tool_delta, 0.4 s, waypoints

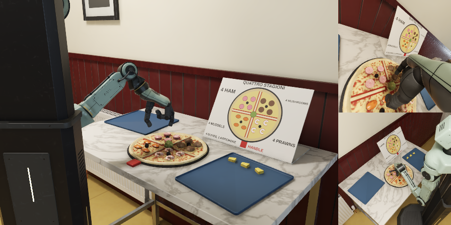R -45 421 1215, 1 100 1, 100 -1 5, 46, tips 19 12 147, 19 102 149, 8 52 90, -13 49 79. Base. Camera 1390, 0 29 96, 100 1 0

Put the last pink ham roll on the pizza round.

R485472469501500501506t501496502i500503501m500500500r500500500 B501500500
